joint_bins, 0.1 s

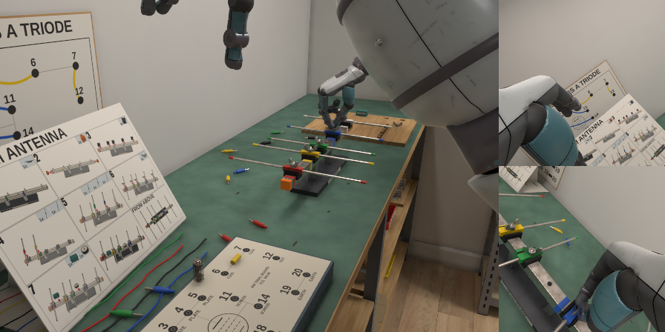R joints 74 60 -68 120 49 -61 39, 643 -190 133, 0 1 -100, 92 39 0, 0, tips 17 54 149, 25 66 152, 9 54 86. L joints 34 58 28 114 69 -78 1, 624 548 452, 42 -7 -91, -89 16 -42, 119, tips 21 14 152, 30 -130 154, 6 -130 154. Torso joints 509. Base. Camera 287 1055 498, 42 -83 -37, -89 -45 0

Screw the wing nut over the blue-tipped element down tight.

125 124 130 131 114 112 154 0 127 125 129 127 132 129 128 128 127 128 128 128 128 128 128 128 255 128 128 128 128 128 128 128 128 128 128 128 128 128
